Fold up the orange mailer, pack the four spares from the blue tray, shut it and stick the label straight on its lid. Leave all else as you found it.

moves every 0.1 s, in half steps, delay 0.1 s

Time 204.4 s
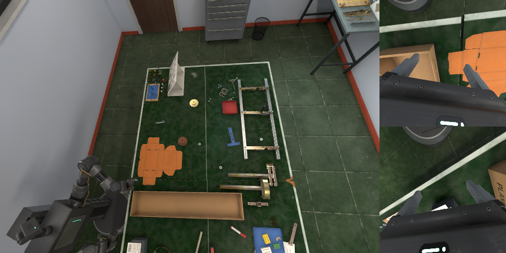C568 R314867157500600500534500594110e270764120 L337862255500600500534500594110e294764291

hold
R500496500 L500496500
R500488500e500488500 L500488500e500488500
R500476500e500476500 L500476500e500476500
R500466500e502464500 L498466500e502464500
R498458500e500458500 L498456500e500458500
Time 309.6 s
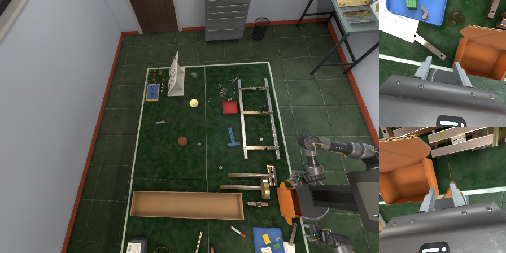C568 R675869268480597484498516599036e673773332 L670857176477597501501499600067e682762121

R499494580484498501500 L403488421498498508518
R498496552490498500500 L389498430498498508500e532504455
L384502434498498506517
R498502500 L383502432500498508500
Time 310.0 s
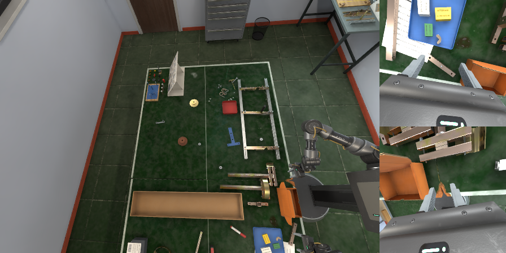C568 R674868280479595476496524597036e683775352 L649855161473596500500500600099e690763110

L392502434500498508500
L432500458
L476498489
L496498504
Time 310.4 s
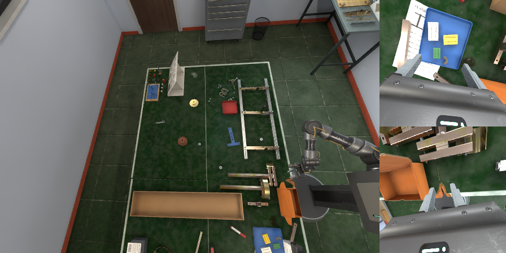C568 R674868280479595477496523597036e683775352 L634855151470595500499500600100e691765109

hold
L496506498500500502485
L473524483500492504500
L447544470500486506469
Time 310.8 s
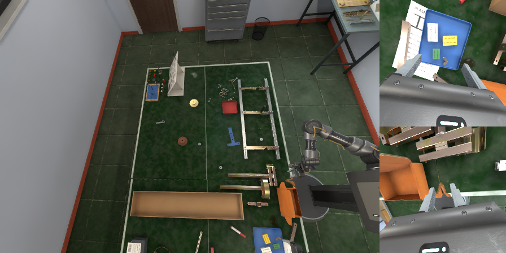C568 R674868279479595477496523597036e683775352 L630858149468595499495500600092e691766109

L433554462498482506500
L431554460498480506468
L433554460498480508500e477536529
L437550464500482508500
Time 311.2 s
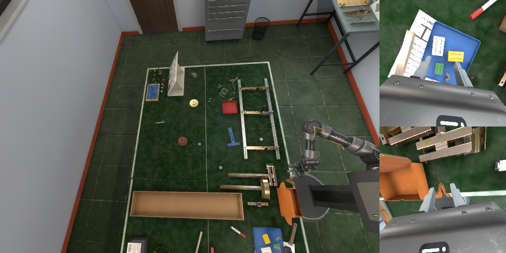C568 R674868280480595477496523597036e683775352 L618868142465593494484500599053e686775114

L459532477500488506500
L486512491
L498500500
hold
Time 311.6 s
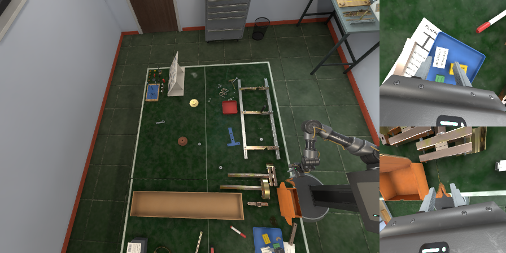C568 R674868280480595477496523597036e683775352 L613872139463593492478500598053e685778117

hold
hold
L496532498
L492562496
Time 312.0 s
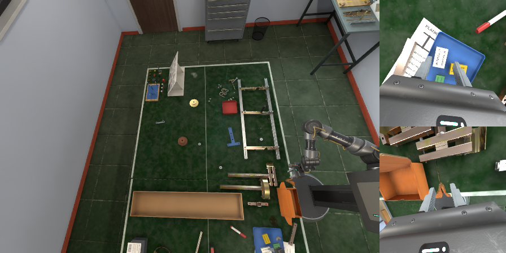C568 R674868280479595477496523597036e683775352 L612874139463592492478500598053e684779117

L494578496
L494572496500502500500
L498560498
L500542500500500500497
